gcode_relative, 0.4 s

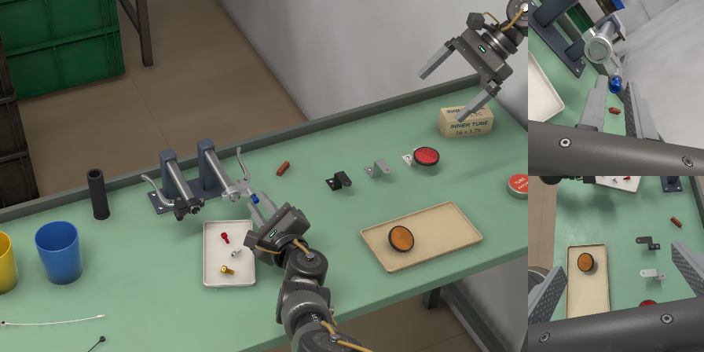R 410 -474 294, 56 48 -68, 75 -64 17, 110. L 694 -251 110, 70 -71 -5, -50 -55 67, 19. Camera 252 867 1305, 26 -68 -68, -93 -36 0

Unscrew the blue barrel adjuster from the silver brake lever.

T2 G91 G1 X0.4 Y-0.5 Z0.5 A38.8 B-31.0 C-13.8 S18.6
